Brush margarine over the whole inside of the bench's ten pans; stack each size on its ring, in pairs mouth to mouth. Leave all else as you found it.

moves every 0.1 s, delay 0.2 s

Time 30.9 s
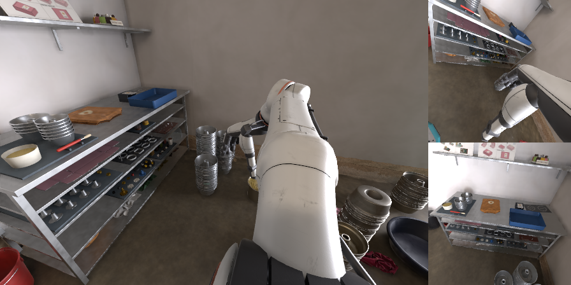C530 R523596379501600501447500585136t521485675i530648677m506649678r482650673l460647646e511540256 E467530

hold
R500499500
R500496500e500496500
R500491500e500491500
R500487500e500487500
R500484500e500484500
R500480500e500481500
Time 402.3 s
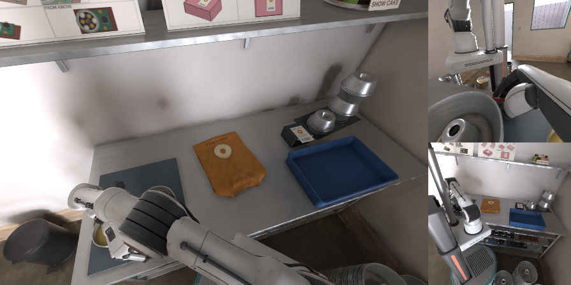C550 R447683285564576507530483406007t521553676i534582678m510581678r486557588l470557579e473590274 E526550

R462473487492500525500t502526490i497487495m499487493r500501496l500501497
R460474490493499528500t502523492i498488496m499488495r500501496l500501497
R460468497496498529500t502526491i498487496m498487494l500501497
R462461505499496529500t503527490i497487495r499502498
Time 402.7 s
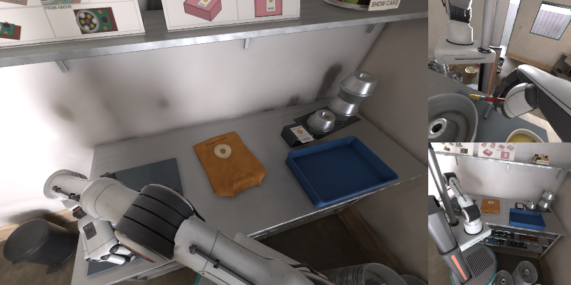C550 R431671280537593499535485408007t521553676i534582678m510581678r486558583l470558575e477579272 E526550

R463456512501494529500r499502498l500501499
R465460514502493527500
R467472512502493525500t503524491i498488495m500488494r500502499
R472487508501495520500t503525490i498487495
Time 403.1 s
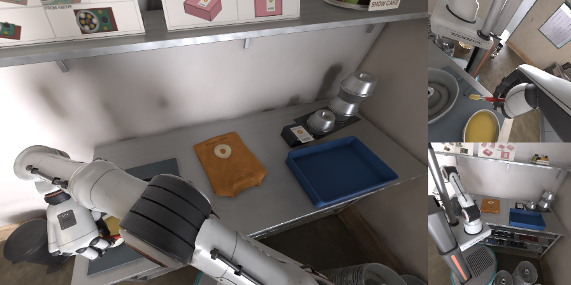C550 R412655283495600499545501411007t521553676i533582678m508581678r486560580l469559572e485566269 E526550

R478496505500496514500t503526490i498486495m500487493
R487501503500498509500
R495501501500499504500
hold
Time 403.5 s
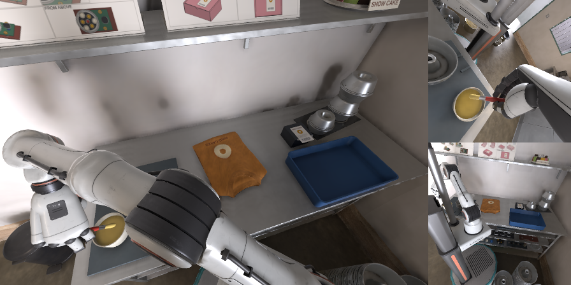C550 R399649286471596499550514414007t521553676i534582678m509581678r486561579l469560572e489562269 E526550

Rt502523492i497488496m499488495
R502500500t501518494i498490497m499491496
hold
hold
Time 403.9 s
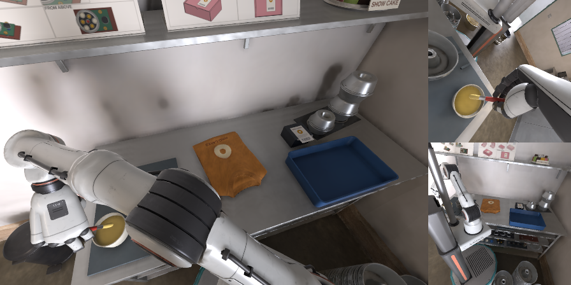C550 R398649286468595498550515415007t521553676i534582678m509581678r486561580l469560572e489562269 E526550

R503514503505498500500
R505527506509497500500
R503528502t502520493m499490495
R500517496502499501500t502523492i497488496m499489495
R495508489t502526490i497487495m499487494
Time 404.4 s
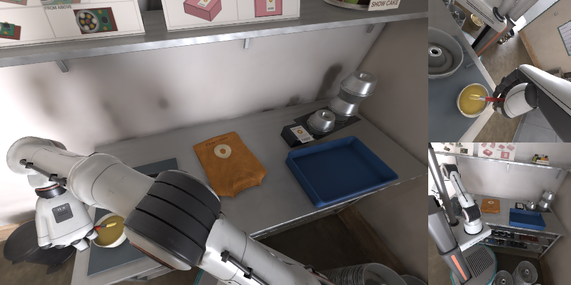C550 R398654288468595502551519416007t521553677i534581678m509581678r486561580l469560572e488562268 E526550

R491502484501500500500t503527490i497486495
R488501481t503520493i498490496m500489495l500500499
R488500480t503518494m500490495
R490500483t503520493m500489494
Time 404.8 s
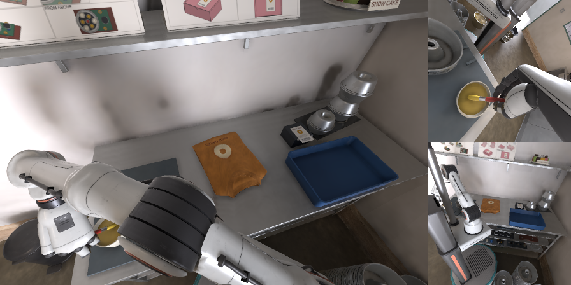C550 R396660284468595506552523418007t520553676i534581678m508581679r486561580l469560572e486563266 E526550

R492497485t503519494i498491497m499490495l501500500
R497488494t503520493i498490496m499489494
R502479501t503518494i498490497m499489495
R508474507498500501500
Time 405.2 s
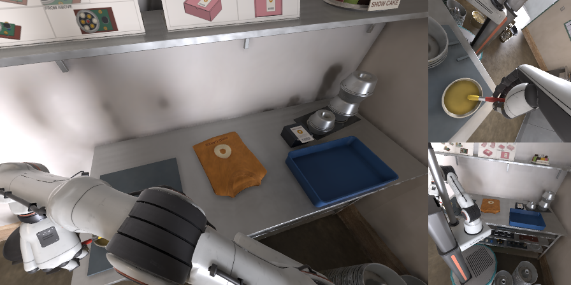C550 R391660277469595506552523418007t520553676i534581678m509582679r486562579l468560572e484565263 E526550

R514474511496500501500
R524477519493500503500t502520493i497489496
R534479525490500504500t503523492i497488495m500488494
R541479528488500505500t503525491i497487495m500487494
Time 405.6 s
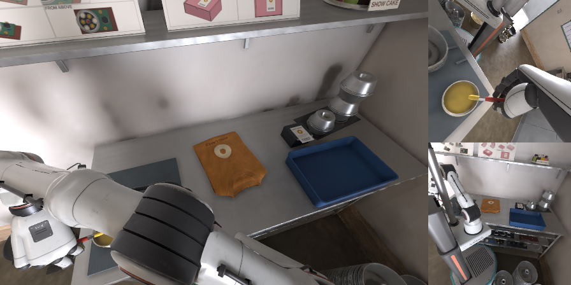C550 R392652278468595505552522418007t520553676i534581678m509581679r486562579l469560572e487561264 E526550

R543479527487501506500t503527490i497486495m499486494
R545480526487501507500
R546481525488502507500
R548483524489502508500
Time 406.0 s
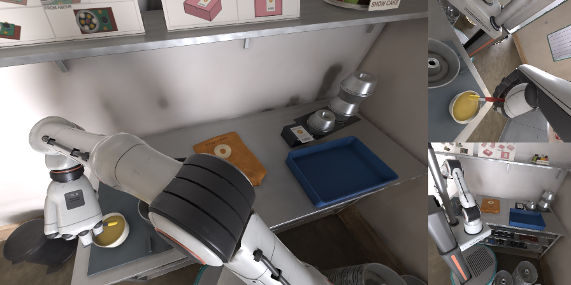C550 R409641289459591489550512414007t520553676i533581678m509581679r486562579l469560572e500552269 E526550

R548486523489502508500
R549491522490503508500
R550496521491503507500
R545500517492503506500
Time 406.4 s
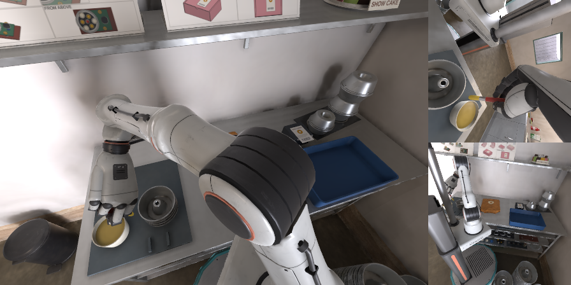C550 R428633298447582476546504412007t520553676i533581678m508581679r486562579l469560572e514545273 E526550

R538502513494503505500
R529502509496502504500
R521501506497502502500
R511501502498501500500t503523491i498487495m500488494
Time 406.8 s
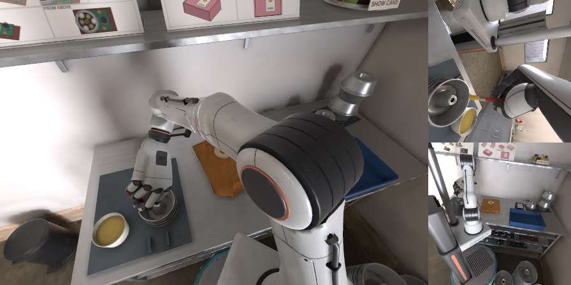C550 R446632305437572470541499409007t520553676i533581678m508581679r486562579l469560572e524542275 E526550

R504501500t503522492i498488495
R501500499t502518494i498490496m500490495
hold
hold
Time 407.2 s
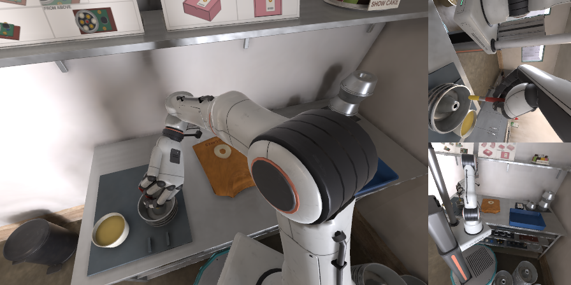C550 R452633307435570469540497408007t520553676i533581678m509581679r486562579l469560572e526542276 E526550

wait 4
R500499499
hold
hold
hold
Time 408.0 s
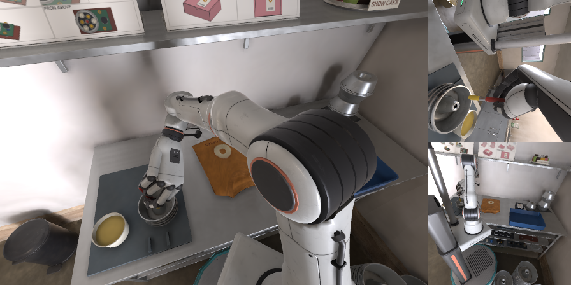C550 R451633307436570469540496408007t520552676i533581678m509581679r486562579l469560572e526542276 E526550

R500513497
R498525495499501501500
R497527489t503520493i498489496
R496519484t503523492i498488496m499489495
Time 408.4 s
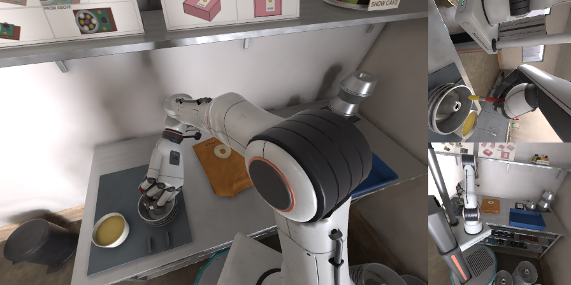C550 R451637306435570469540496408007t520552676i533581678m509581679r486562579l469560572e525542277 E526550

R488509483t503525491i498487495m499487494
R477502489t503527490i497486494m499487493
R468499502
R465499516t503524491i497488495m499488494
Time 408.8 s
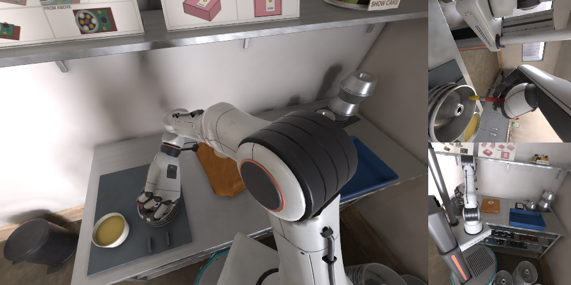C550 R446644300435569469539496408007t520553676i534581678m509581679r486562579l469560572e523544277 E526550

R471499528t504526490i498486495m499487494
R480499536
R493500540
R506500542500501501500
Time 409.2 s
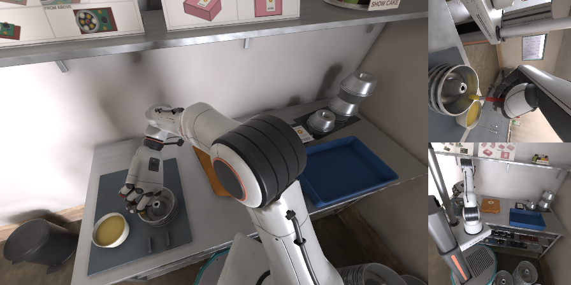C550 R433643309436570468540495408007t520553676i534581678m509581678r486562579l469560572e515550283 E526550

R519499538
R529499531
R537499519
R543499508
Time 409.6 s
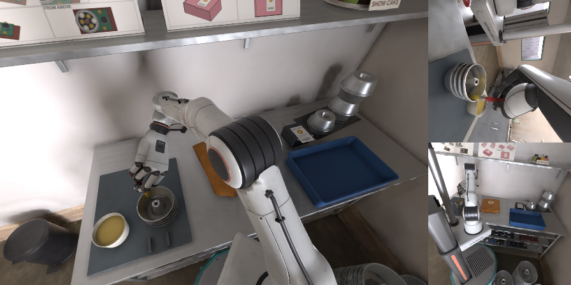C550 R437644325435569468540495408007t521553676i534581678m509581678r486562579l469560572e513559293 E526550

R543499495t502523492i497487496m499489495
R540498483t502525491i497486495m499488494
R531499470t503526490
R522499462t503527490
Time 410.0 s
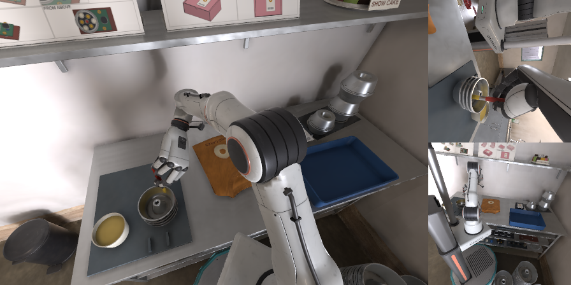C550 R454644327434569469539496408007t521553676i534581678m509581678r486562579l469560572e521555294 E526550

R509499457i496486494
R497499456
R483499460
R473499468
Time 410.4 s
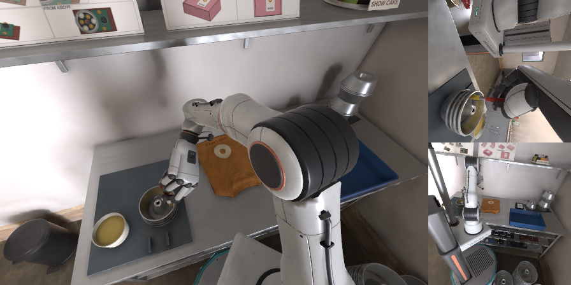C550 R461644314434569470538496408007t521553676i534581678m509581678r486562579l469560572e527545283 E526550

R464499479
R459499489
R458499503
R462500516
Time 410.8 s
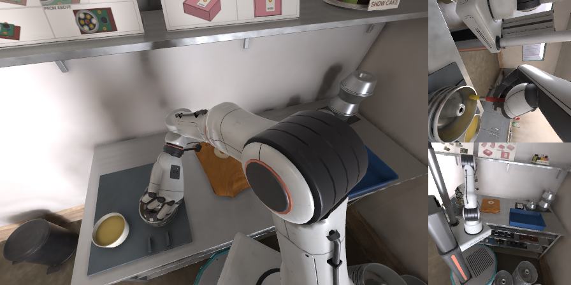C550 R450644301435569470539496408007t520553676i533581678m509581678r486562579l469560572e524543277 E526550

R471505528
R481510536
R495512539
R507512539
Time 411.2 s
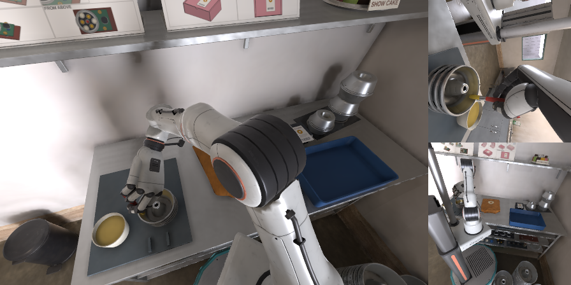C550 R434645309436570468540495408007t520553676i533581678m509581678r486562579l469560572e515550284 E526550

R519512533
R527512526
R533507516
R536502507
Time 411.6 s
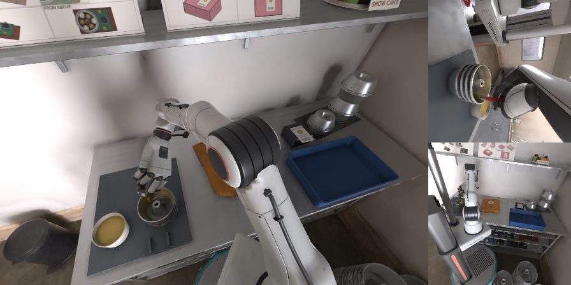C550 R437650323435569468540495408007t521553676i533581678m509580678r486562579l469560572e513560294 E526550

R535499495
R533499484
R527499475t502524491i498487495m500490495
R518499468t502525491i498486495m500489495
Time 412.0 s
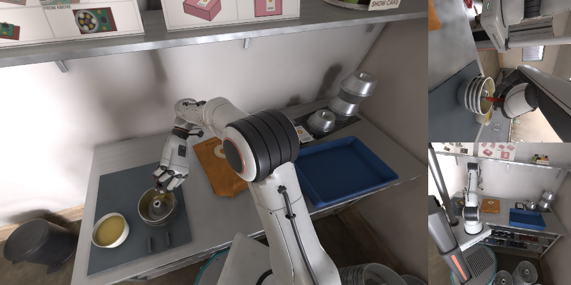C550 R453652325434569469539496408007t521553676i533581678m509580678r486562579l469560572e520557295 E526550

R508499464t502527490i498485495
R497499463
R485499467
R479499473
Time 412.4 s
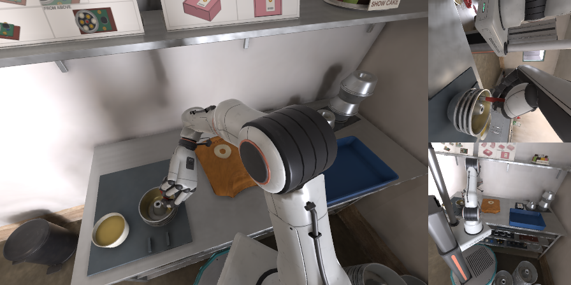C550 R459652314434569470538496408007t521552676i534581678m509580678r486562579l469560572e525548286 E526550

R485499484
hold
R501498499
hold
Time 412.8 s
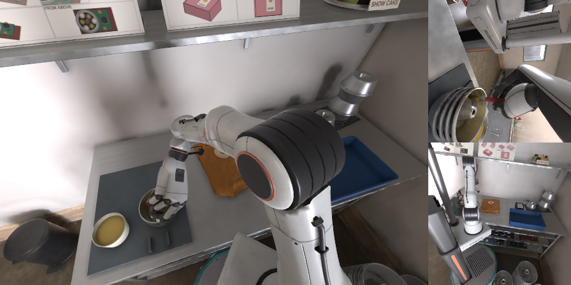C550 R452652303435570470539496408007t520552676i534580678m509581678r486562579l469560572e523545281 E526550

Rt502520493i497489496m499491496
Rt502522493
R492500498t503526491i496487495m499489495
R477500496t503527489i497486494m499488494
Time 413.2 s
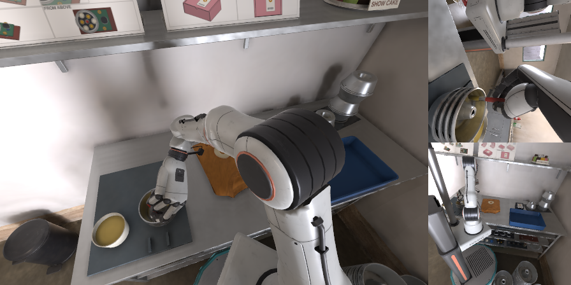C550 R452652303435569469539496408007t520552677i534580678m509581679r486562579l469560572e523545281 E526550

R468500500t502520493i498489496m499491496r499500499
R467499509t502519494i498490496
R471499519
R479499527t503520493i497489496
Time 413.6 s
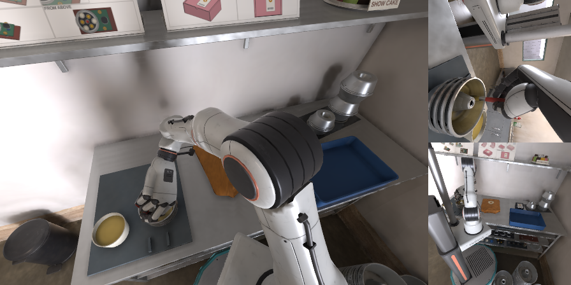C550 R444652302435569469539495408007t520552676i534580678m509581679r486562579l469560572e519548282 E526550

R489499532t503523492i497488496m500489495
R499499535t503526490i497486495m500488494
R510500534t503527490
R521500530
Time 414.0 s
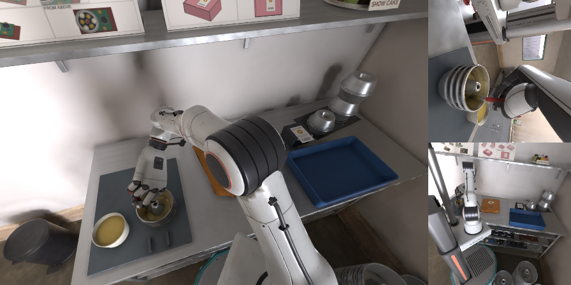C550 R434652315436570468540495408007t520552677i533581678m509581679r485561579l469560572e513556290 E526550

R528499521
R534499513
R532498499
R524494485t503524491i498486495m499490495
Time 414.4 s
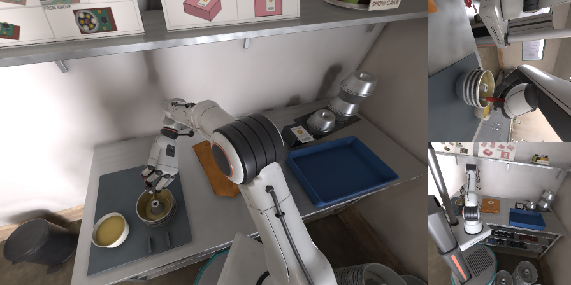C550 R443652327435569468539495408007t520553677i533581678m509581678r485561579l469560572e515560296 E526550

R513492478t503527490i498485494m499489495
R503492480t503524491i498487495m499490495
R498490486t503527489i497485494m499489494
R496483491t502524491i497487495m499490495
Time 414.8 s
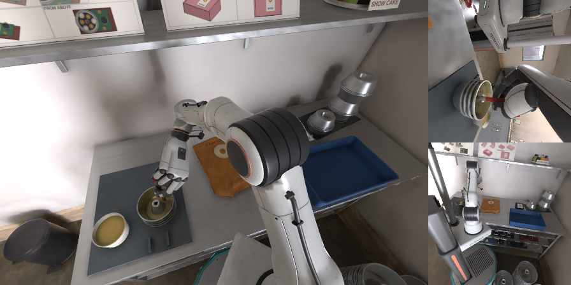C550 R452650321434569469539496408007t521552677i534580678m509581678r485561579l469560572e521554292 E526550

R502484493t502519494i497490496m500492497
R513495493
R517506489t502522493i497488496m499491496
R511512482t502519493i498489496m499492496
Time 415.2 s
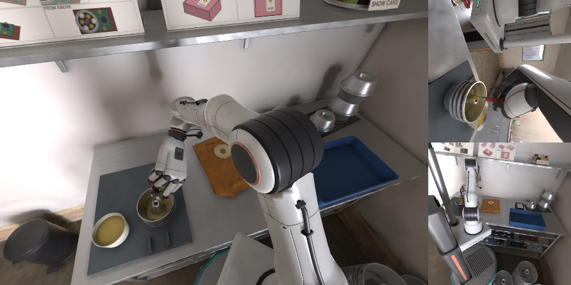C550 R451645318435569469539496408007t520552676i534581678m509581678r485561579l469560572e522550287 E526550

R499510480t502520493m499491496
R488505485t503523492i498487495m500490495
R486496494t503526490i497486494m499489494
R491486501t503524491i497487495m499490495
